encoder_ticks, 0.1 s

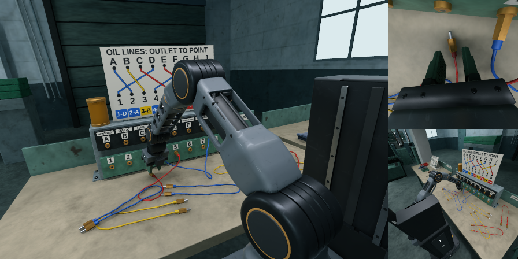R joints 81 43 88 5 24 -9, 158 -589 53, 10 -42 -90, -97 -24 0, 31. Torso joints 499. Base. Camera 294 177 452, -38 -87 -30, -91 42 -5
2973,2538,3052,2108,2315,1940,31,499,0,0,2048

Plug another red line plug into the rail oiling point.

2972,2547,3046,2111,2311,1938,31,499,0,0,2048
